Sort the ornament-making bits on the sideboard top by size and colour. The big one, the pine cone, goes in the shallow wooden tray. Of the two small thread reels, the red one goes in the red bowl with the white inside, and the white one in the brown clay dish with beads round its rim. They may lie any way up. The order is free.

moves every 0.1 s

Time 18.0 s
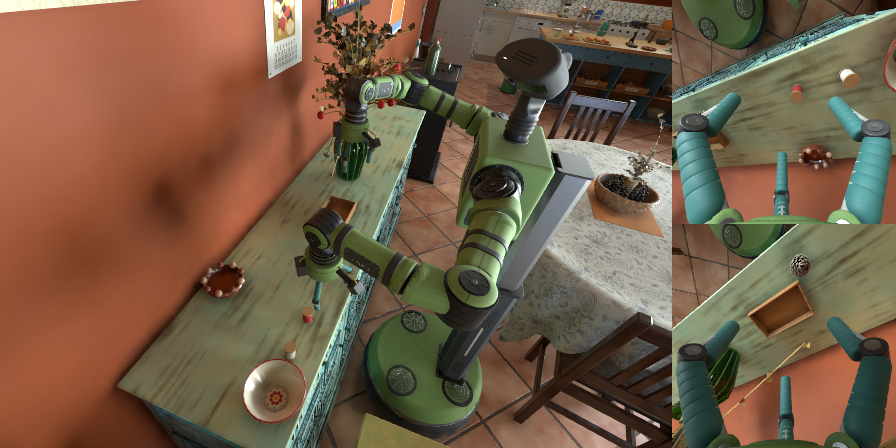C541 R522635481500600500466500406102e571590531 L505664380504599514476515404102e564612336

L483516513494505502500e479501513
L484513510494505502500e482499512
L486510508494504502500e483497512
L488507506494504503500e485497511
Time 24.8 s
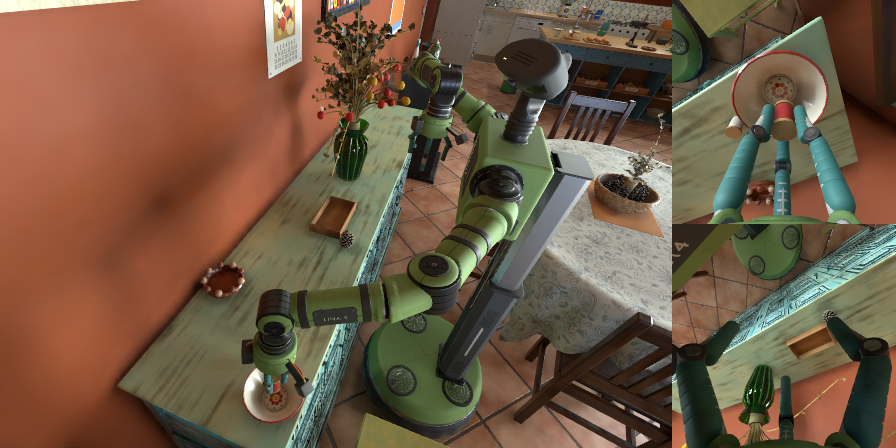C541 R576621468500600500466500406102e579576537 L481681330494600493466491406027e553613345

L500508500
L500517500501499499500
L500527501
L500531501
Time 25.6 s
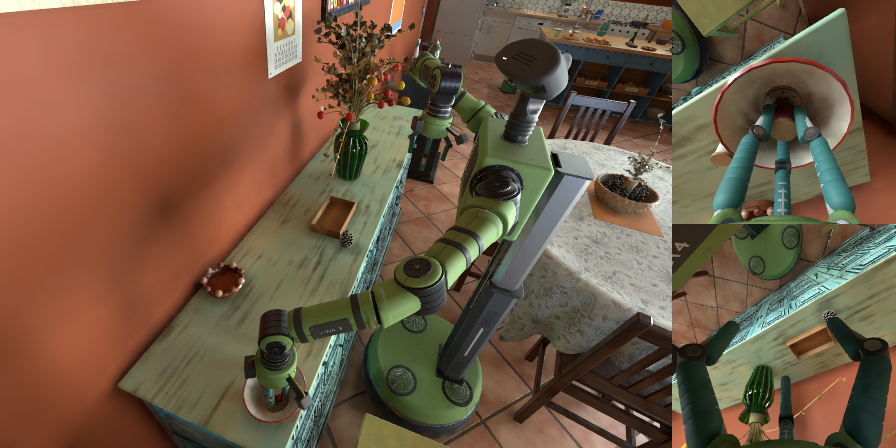C541 R576621468500600500466500406102e580576537 L481696330495600494467492406027e550619348

L500509500
L500504500499500500517
hold
hold
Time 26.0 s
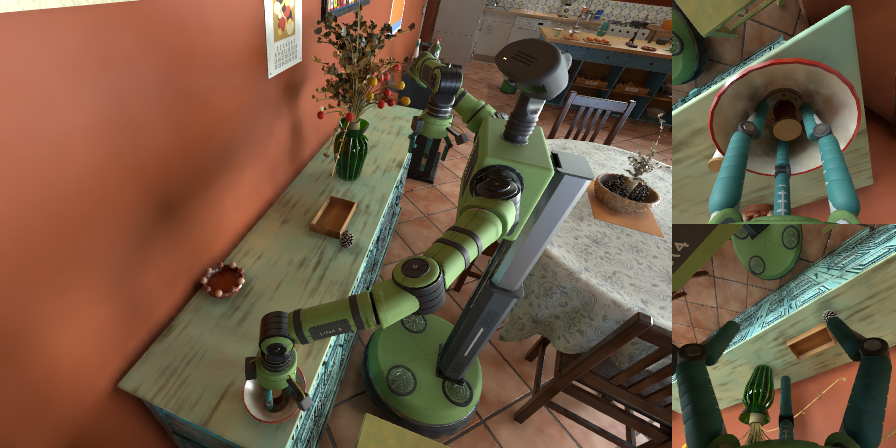C541 R577621468500600500466500406102e580576537 L481698330495600493467492406044e549620349

hold
hold
hold
L500487500
L500475501500501501527
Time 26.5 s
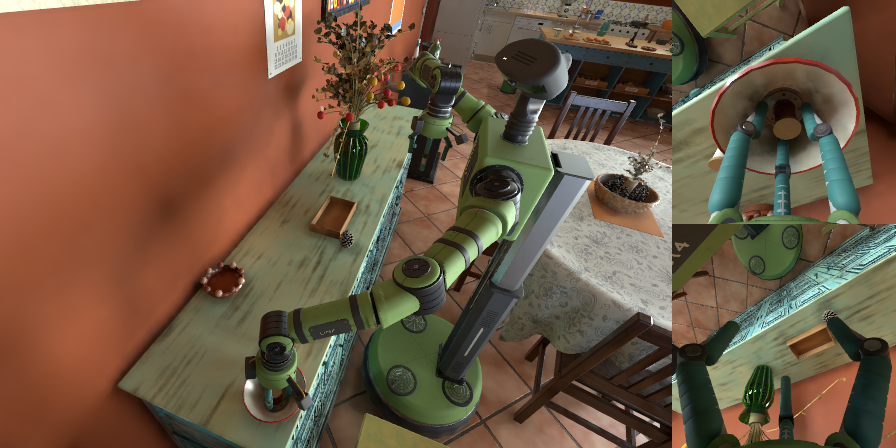C541 R576621468500600500466500406102e580576537 L481697330495600493466492406045e549620349

L501463505499506503500
L503461512496512504500
L504465518494517506500
L504472523493519507500
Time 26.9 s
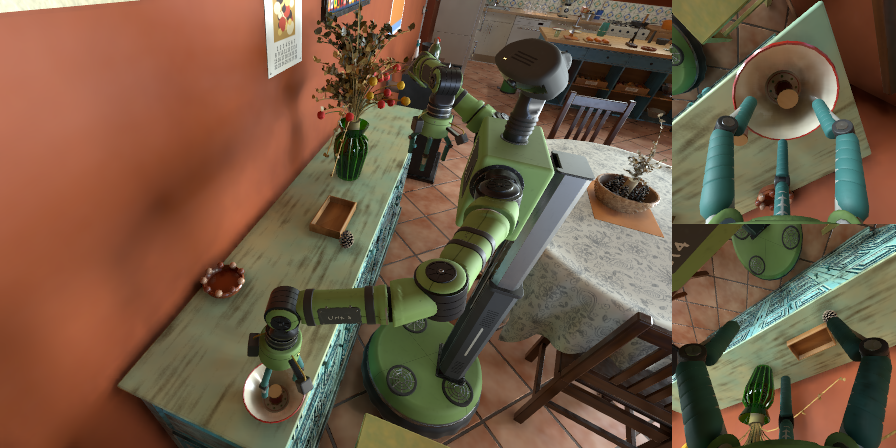C541 R577621468500600500466500406102e580576537 L482684334488599489454485412072e556614342

L505481525493520507500
L504486527493520507500
L505491527493520507500
L505494527493520507500
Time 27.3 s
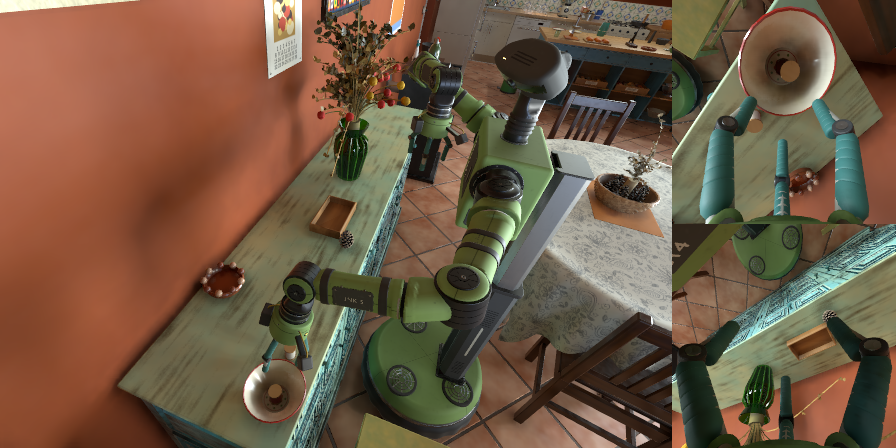C541 R576621468500600500466500406102e579576537 L483679343477596484437473427072e563612337

L506498527493521507500
L505503528493521507500
L505511527493520507500
L504518525493519507500
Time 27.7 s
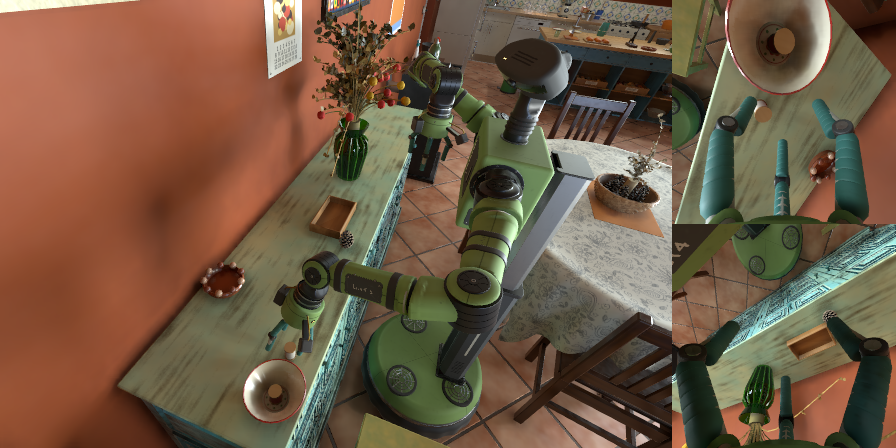C541 R577621468500600500466500406102e579576537 L484680351466593483425463445072e567612335

L503523519495517506500
L502524512496514505500
L502518505
L501509502499504502500
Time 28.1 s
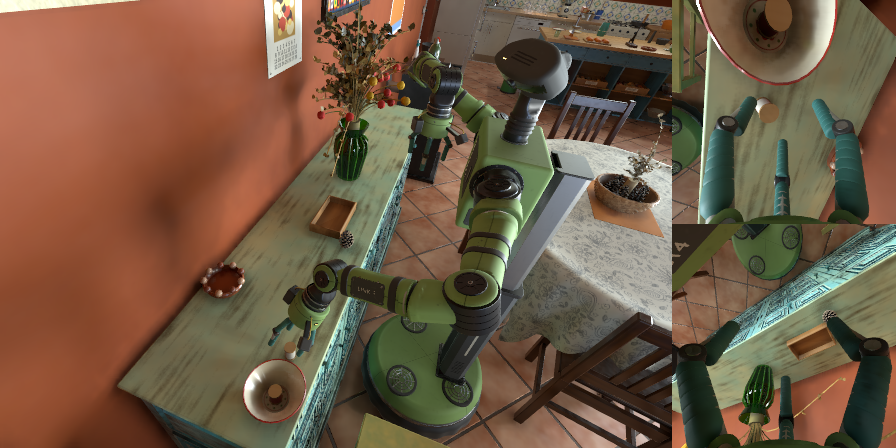C541 R576621468500600500466500406102e579576537 L485688357458589484420455461072e567613335

hold
L500500500
hold
hold
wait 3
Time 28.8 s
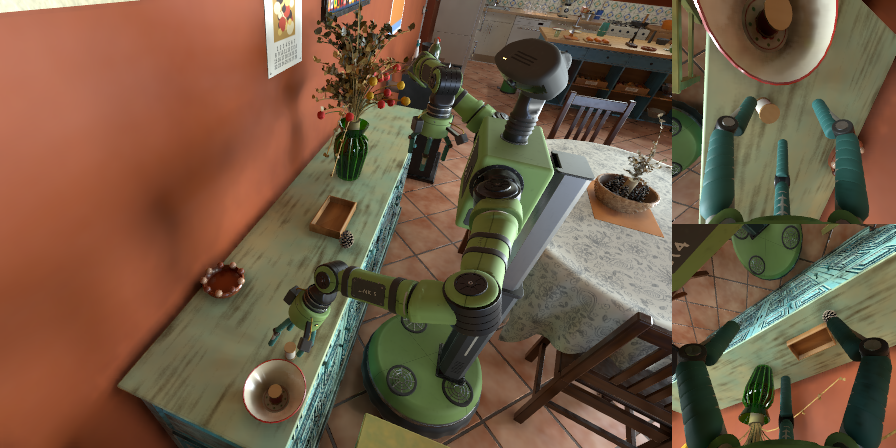C541 R576621468500600500466500406102e580576537 L485688357457589484420455462072e567613335

L500509500
L500518500499499499500
L500528500
L499529500
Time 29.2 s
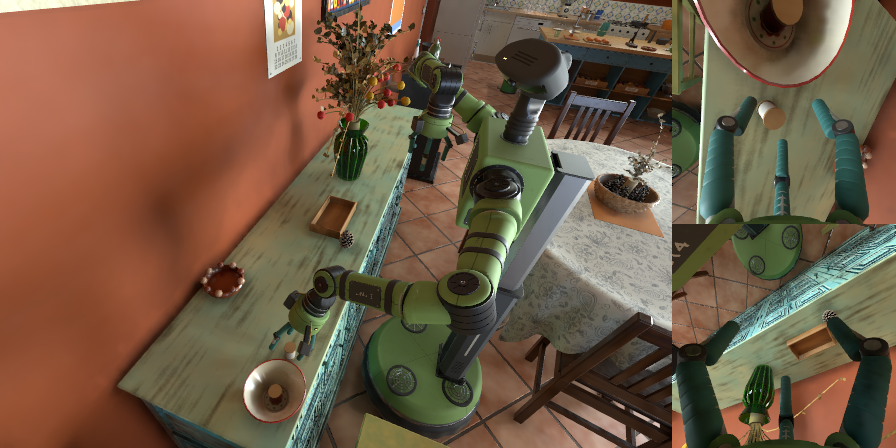C541 R577621468500600500466500406102e580576537 L485693357458589483420455461072e566614336

L500525500500500500500
L500519499
L501511500
hold
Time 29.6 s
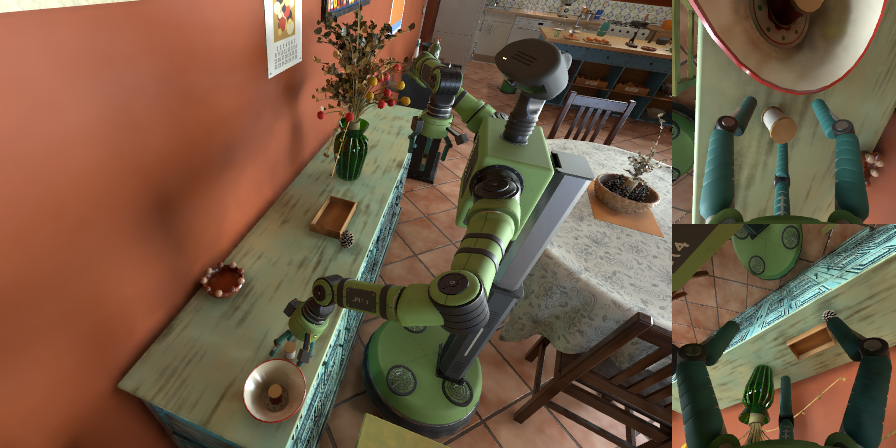C541 R576621468500600500466500406102e580576537 L485700356458589483420455461072e563616337

hold
L500500500500500500460
L500500500500500500460
L500499500500500500460
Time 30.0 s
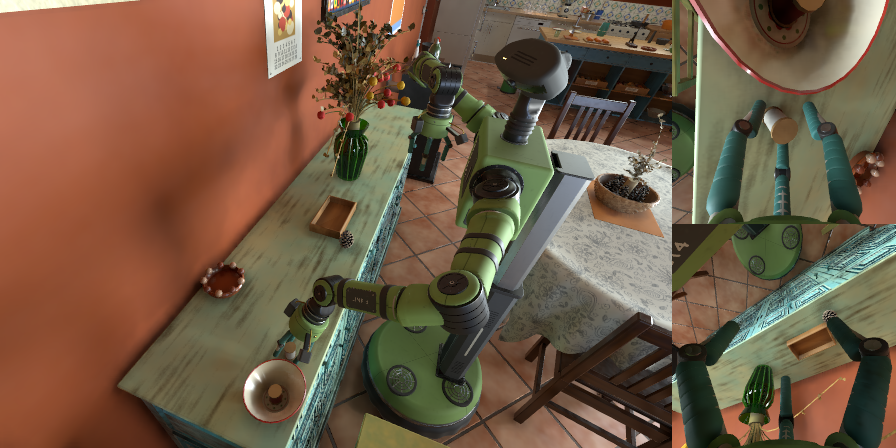C541 R576621468500600500466500406102e580576537 L485700357458589483420455461051e563616337

L500499500500500500460
L500499500500500500469
hold
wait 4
L499489501
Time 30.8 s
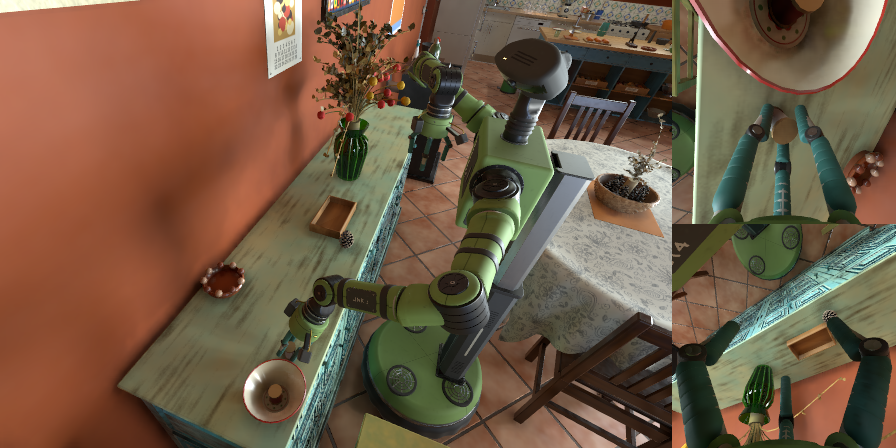C541 R576621468500600500466500406102e579576537 L485700357458589483420455461030e563616337

L497477503
L489464512500503502500
L480461522499505503500
L469464535499508504500e480497512
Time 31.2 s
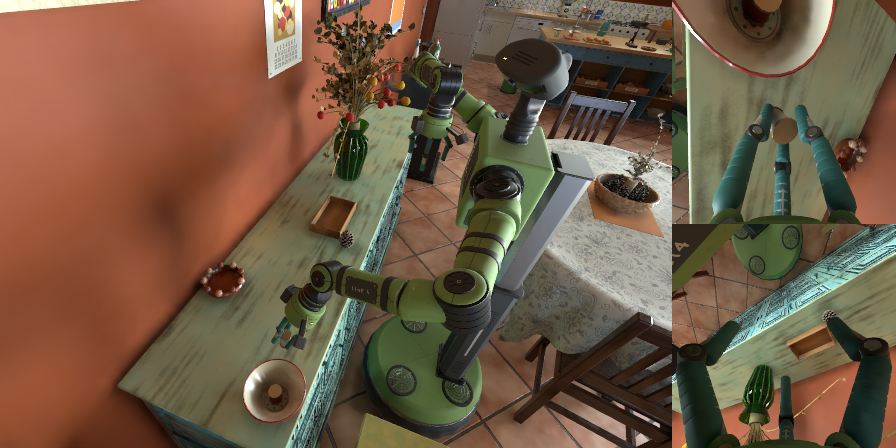C541 R577621468500600500466500406102e580576537 L481689361455588484419453464030e564614337

L462472542498510505500e471498520
L457480546498512506500
L456486548498513507500
L456490549498513508500
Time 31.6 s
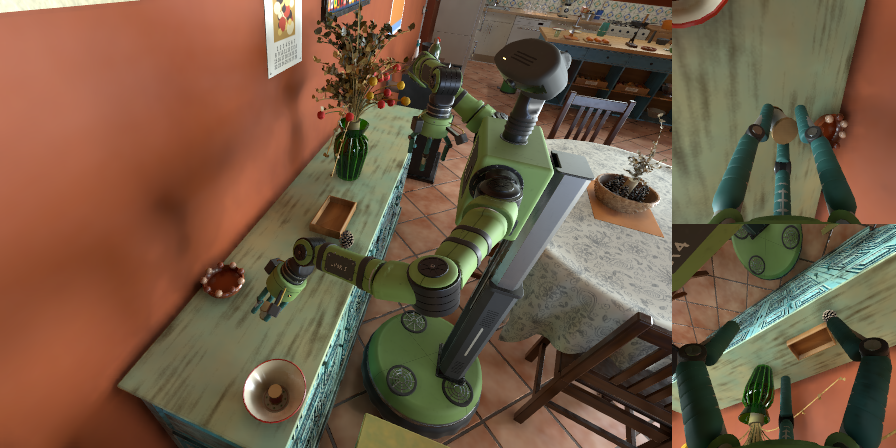C541 R576621468500600500466500406102e580576537 L466682376448585489418447477030e554614344

L457493550498514509500
L456496550497514509500
L456499550498514508500
L455501550498514508500
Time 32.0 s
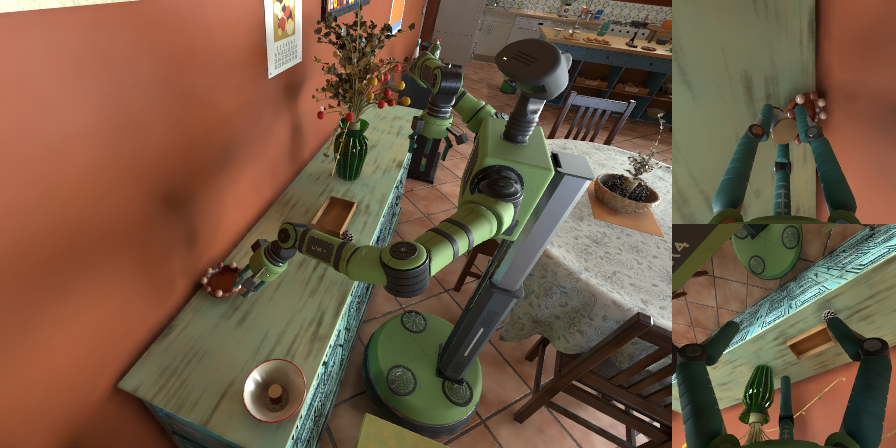C541 R576621468500600500466500406102e580576537 L450680392439579496421439492030e543617356

L456504549498513507500
L458508548498512507500
L461511545498510506500e478512553
L469515536499508505500e484512547
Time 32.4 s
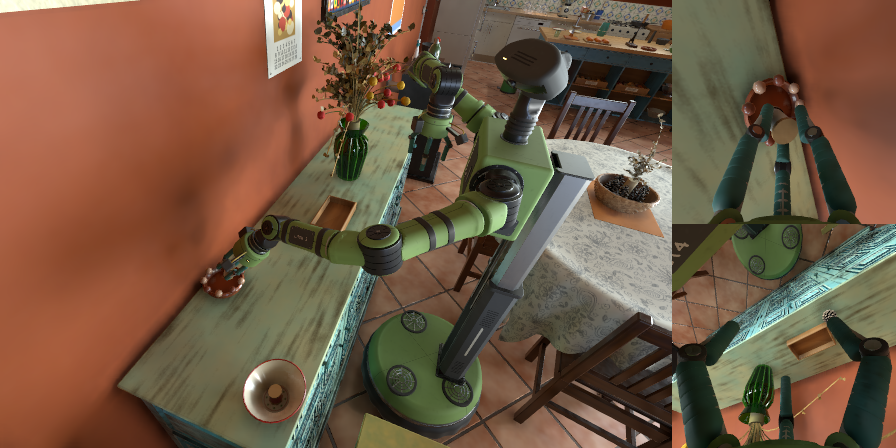C541 R576621468500600500466500406102e580576537 L436683408434575503425434504030e533621372

L477516526499505504500
L487513514
hold
hold
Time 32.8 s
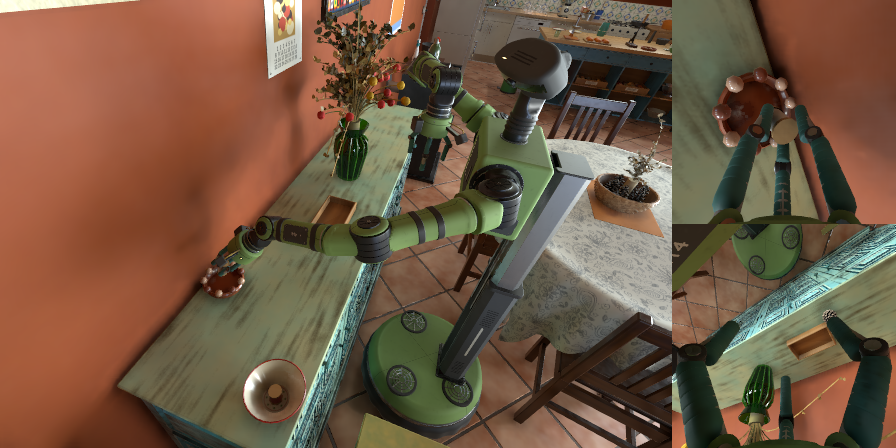C541 R576621468500600500466500406102e579576537 L431687413432573504427432507030e530624383

hold
hold
L500508499
L500517499
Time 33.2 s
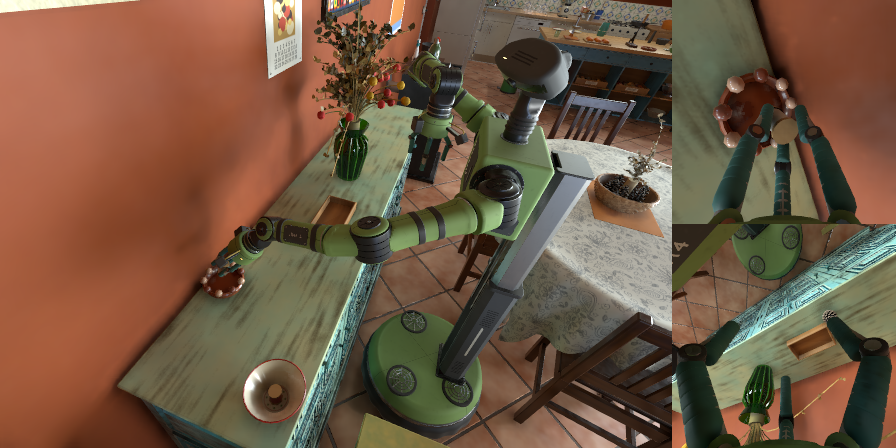C541 R576621468500600500466500406102e579576537 L431688413432573504427432507030e530624383

L500524499
L500525500
L500521500
L500516501
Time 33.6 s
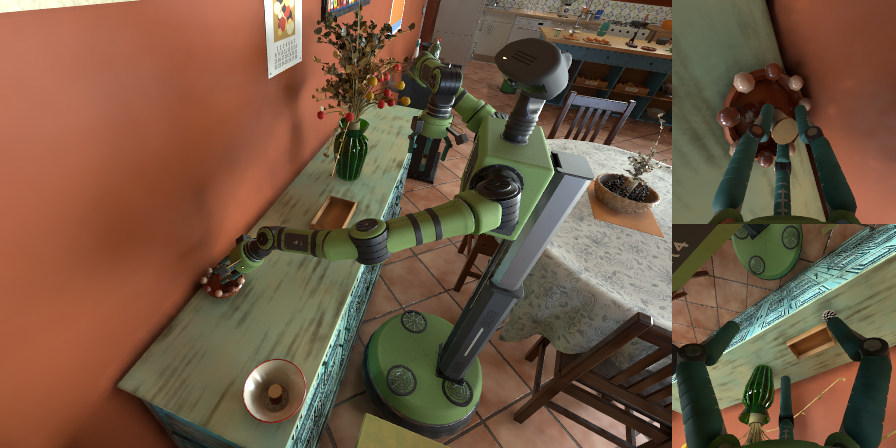C541 R576621468500600500466500406102e579576537 L431696413432573504427432507030e530629386

L500509500
L500504500500500500515
hold
hold
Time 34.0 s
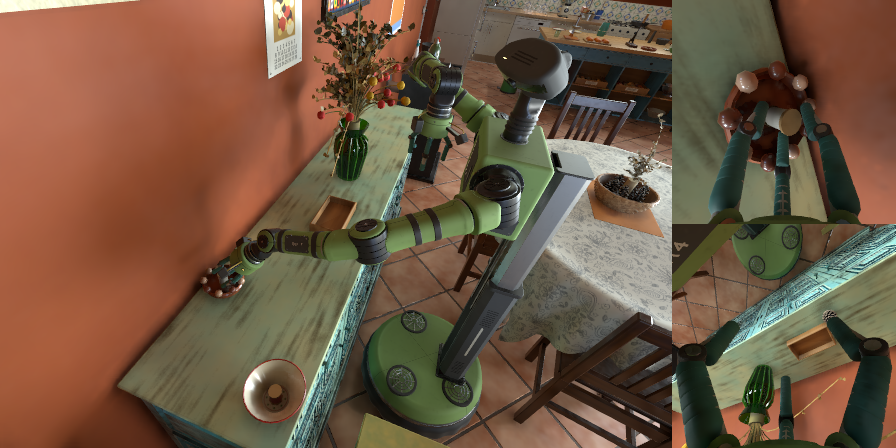C541 R576621468500600500466500406102e579576537 L431698413432573504427432507045e531630387

hold
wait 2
L500487500
L502474500500500500540
L512460504501500499540
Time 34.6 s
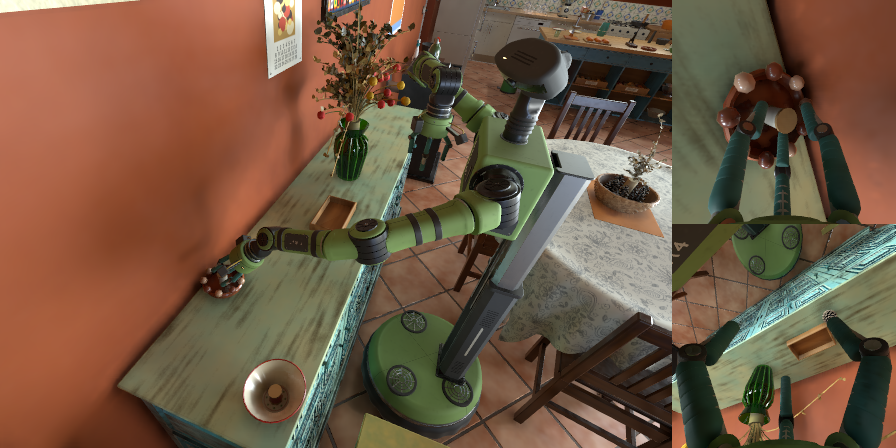C541 R576621468500600500466500406102e579576537 L431694413432573504427432507046e530628385

L527457509501499497540
L543461516501498495534e505472464
L553469520501497493500e506477470
L560479524501496492500e505481478
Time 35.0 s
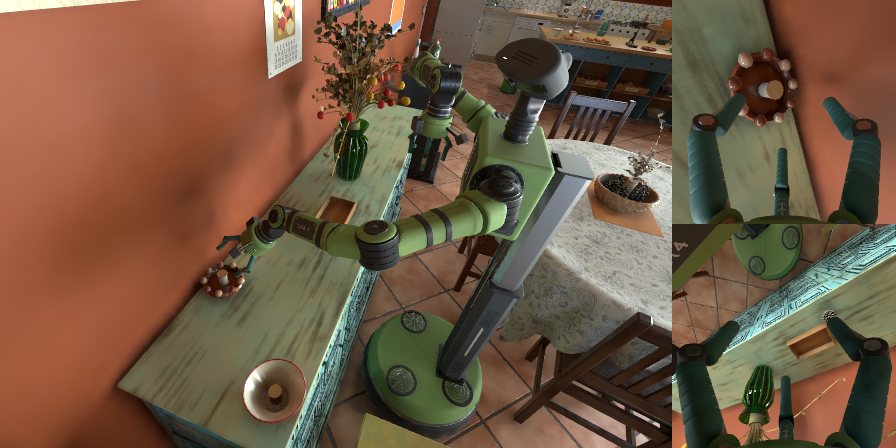C541 R576621468500600500466500406102e579576537 L442681418435576504424435505094e532619373

L562486526501495491500
L564490527501495491500
L564493527501495490500
L564495528501495490500
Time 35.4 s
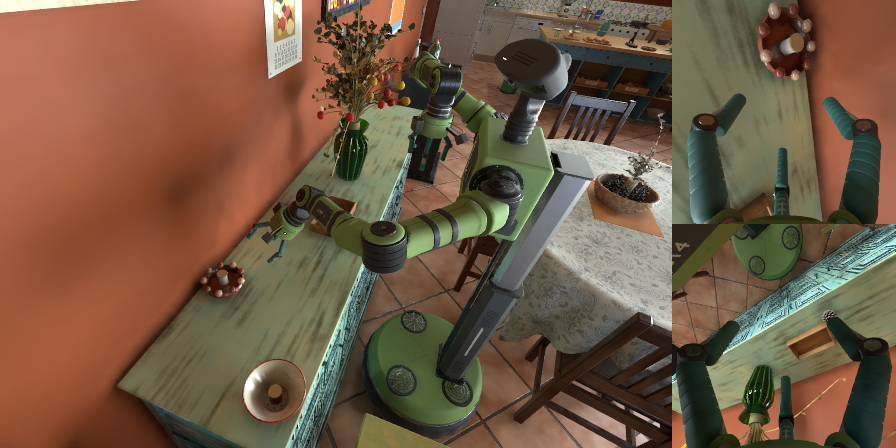C541 R576621468500600500466500406102e580576537 L463676427442581502419442499094e534616369

L564497528501495489500
L564498530501495489500
L564500530501495489500e494498514
L564502531501495489500e492499521
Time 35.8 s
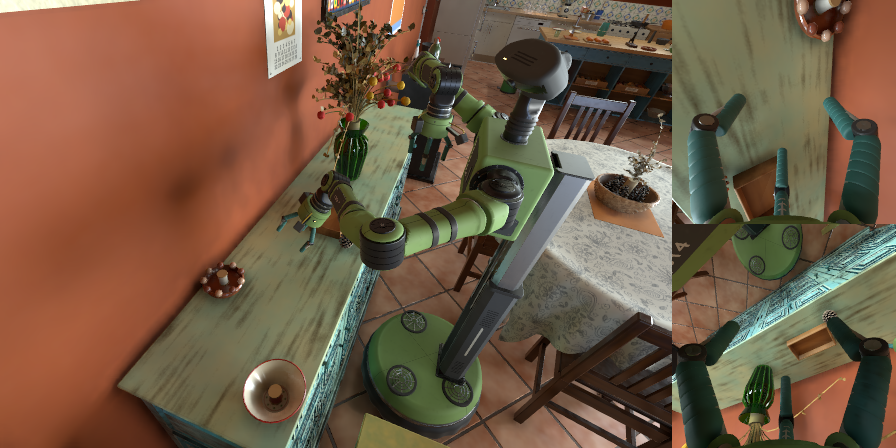C541 R576621468500600500466500406102e580576537 L485675437452588500413452493094e533615371

L564503531501495490500e492501522
L564505532501495490500e491503528
L563507533501496491500
L561510533501496491500
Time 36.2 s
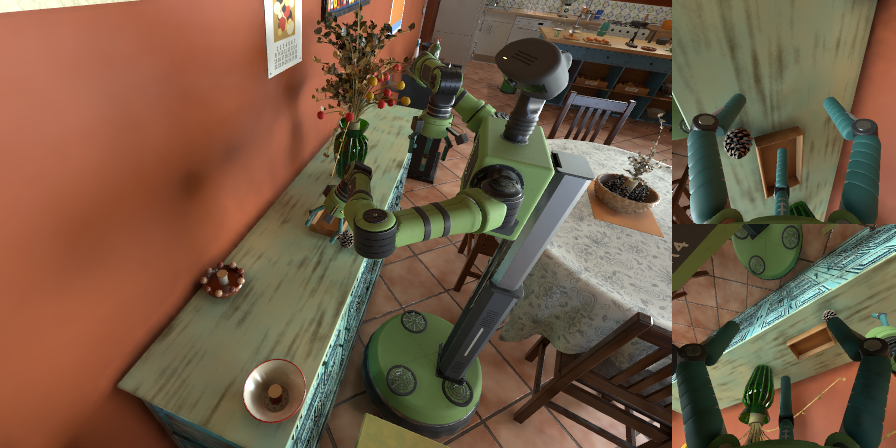C541 R576621468500600500466500406102e579576537 L503676447460592499409460488094e530616380

L558512532501497492500
L548514527501497494500
L536516520500498496500
L521513512
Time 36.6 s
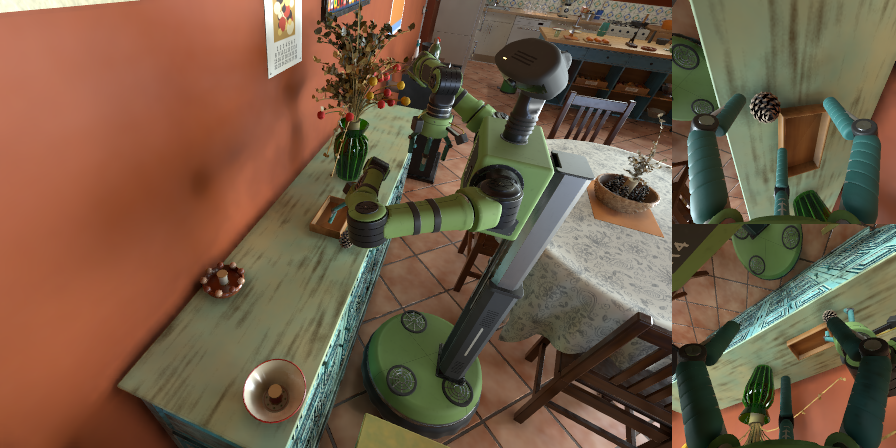C541 R576621468500600500466500406102e579576537 L523680459468595499407468483094e528620391

hold
hold
hold
hold
hold
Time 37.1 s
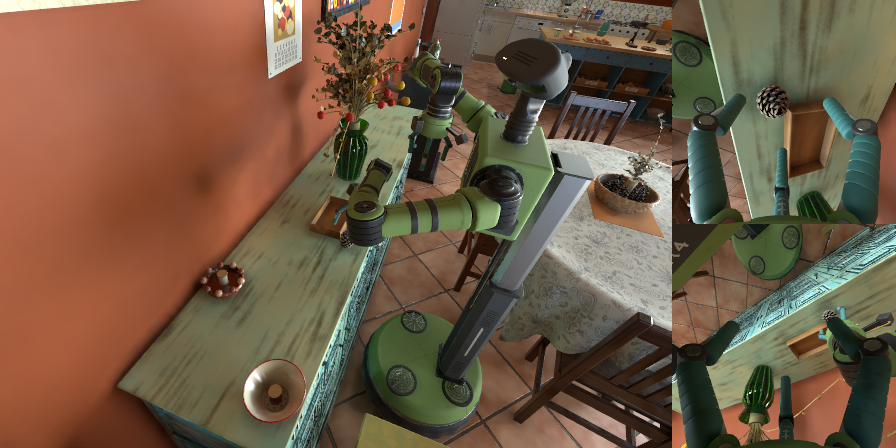C541 R576621468500600500466500406102e579576537 L525682460469595499406469483094e528621393

hold
L498508501500500499500
L498517502
L498529501
L499534501
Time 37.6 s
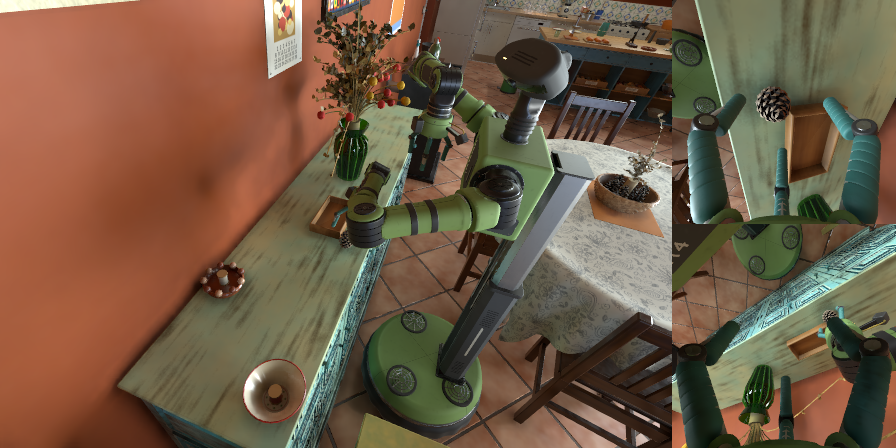C541 R576621468500600500466500406102e579576537 L524687461470595499406470483094e528624394

L499535500
L500531500e503513502
L501525500
L501518500
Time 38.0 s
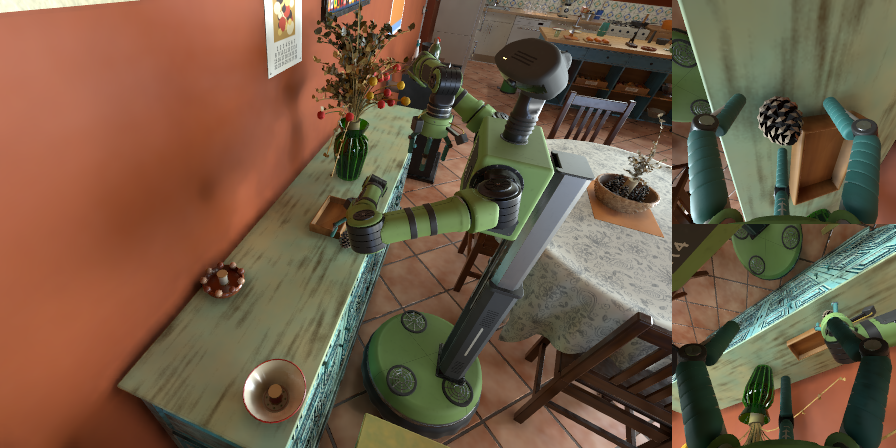C541 R576621468500600500466500406102e579576537 L524698461470595499406470483094e529629394

L501511500
hold
hold
L499500500500500500460
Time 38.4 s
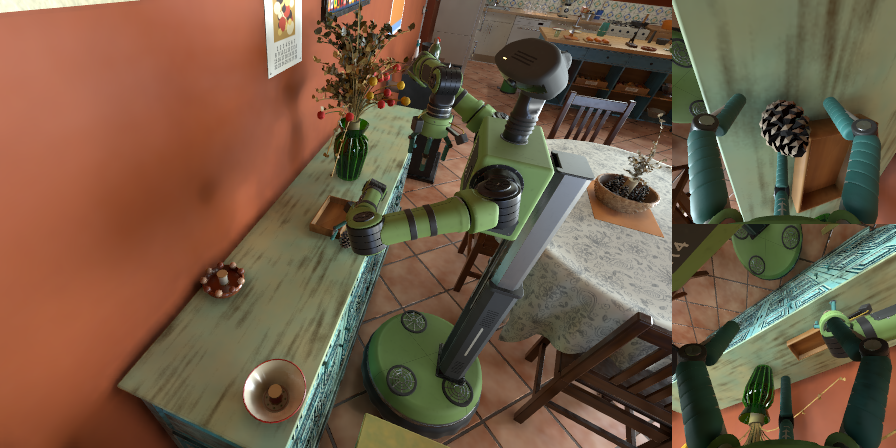C541 R576621468500600500466500406102e579576537 L524701461470595499406470483094e529630395

L500499500500500500460
L500499500500500500460
L500499500500500500460
L500500500500499500460
